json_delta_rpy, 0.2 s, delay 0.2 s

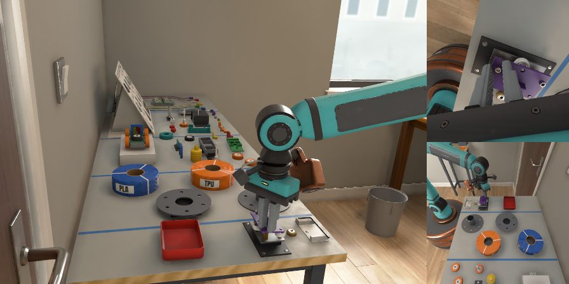R 610 -83 60, 0 0 -100, 64 -77 0, 14. Base. Camera 818 615 494, -11 -94 -32, -99 10 4

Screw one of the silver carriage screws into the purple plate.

{"arm": {"position": {"x": 0.1, "y": 0.4, "z": -0.2}, "rotation": {"roll": -0.3, "pitch": -0.2, "yaw": 24.3}}}
